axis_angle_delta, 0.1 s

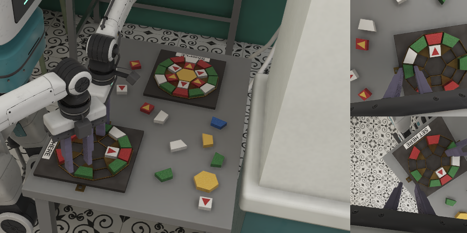R 355 -305 948, 0 0 -100, 71 71 0, 37. L 356 -102 878, 0 0 -100, 0 -100 0, 33. Base. Camera 655 -1115 1896, -8 73 -68, 98 18 8

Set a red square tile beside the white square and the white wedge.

right position: 0.0 0.0 0.0
left position: 0.0 0.1 1.0
